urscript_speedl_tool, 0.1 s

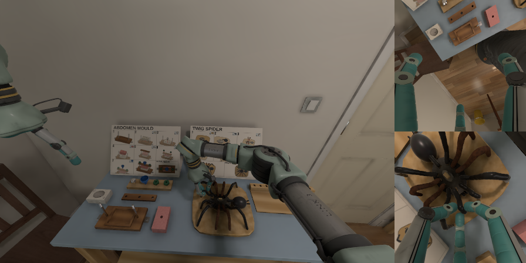R 33 535 394, 29 95 -9, -93 26 -25, 13, tips 0 -14 146, 14 8 147, -12 6 146. L -393 231 255, 0 100 0, 100 0 -1, 142, tips 0 82 147, 71 -41 147, -71 -41 147. Base. Camera 627, 0 50 87, 100 0 0

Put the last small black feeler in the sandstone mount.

speedl(in_tool([0.000, 0.000, 0.000, 0.00, 0.00, 0.00]), a=5) # right
rq_move(254) # right
set_thumb([0.000, 0.000, 0.000]) # right
set_index([0.000, 0.000, 0.000]) # right
set_middle([0.000, 0.000, 0.000]) # right
speedl(in_tool([0.000, 0.000, 0.000, 0.00, 0.00, 0.00]), a=5) # left
rq_move(0) # left
set_thumb([0.000, 0.000, 0.000]) # left
set_index([0.000, 0.000, 0.000]) # left
set_middle([0.000, 0.000, 0.000]) # left
set_base([0.000, 0.000, 0.00])
